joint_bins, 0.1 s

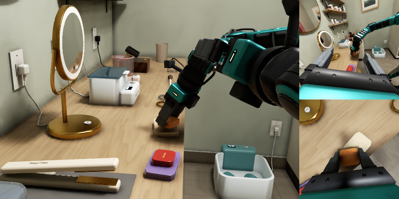R joints 78 26 -87 96 -130 94 100, 531 -124 51, 42 -25 -87, -51 -86 1, 57. L joints 20 41 17 111 -61 80 -66, 419 237 288, 29 -95 -7, -88 -24 -42, 94. Torso joints 135. Camera 489 755 380, 10 -95 -30, -99 -11 2

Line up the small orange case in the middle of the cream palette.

128 132 128 131 128 123 120 148 128 128 128 128 128 128 128 255 128
